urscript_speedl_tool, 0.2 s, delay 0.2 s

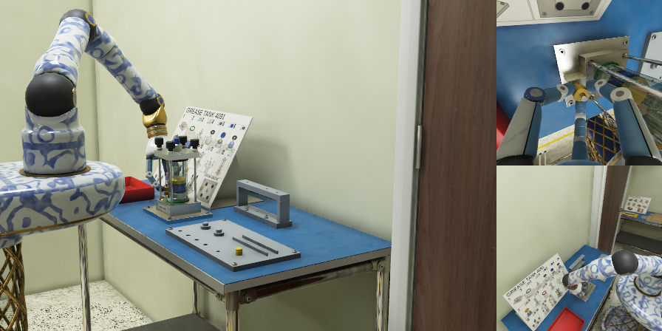R -238 414 1863, 20 93 -32, -8 -31 -95, 22, tips 0 -16 145, 18 10 148, -16 12 147. Base. Camera 472, 0 19 98, 100 0 0

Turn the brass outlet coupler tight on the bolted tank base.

speedl(in_tool([0.001, 0.000, -0.002, 0.01, -0.02, -1.56]), a=5)
rq_move(194)
set_thumb([0.000, -0.032, 0.006])
set_index([0.016, 0.007, -0.001])
set_middle([-0.020, 0.007, 0.003])
set_base([0.000, 0.000, 0.00])
